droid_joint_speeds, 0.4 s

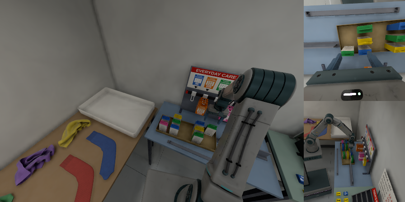R joints 17 33 -1 101 0 49 -7, 538 -157 207, -6 1 -100, 19 98 -1, 79. Torso joints 559. Base. Camera 5 166 816, 72 14 -68, 20 -98 0

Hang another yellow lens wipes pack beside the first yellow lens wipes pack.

[-0.17, 0.22, 0.04, 0.02, 0.00, -0.07, 0.17, 0.28, 0.000, 0.000, 0.000, 0.000]
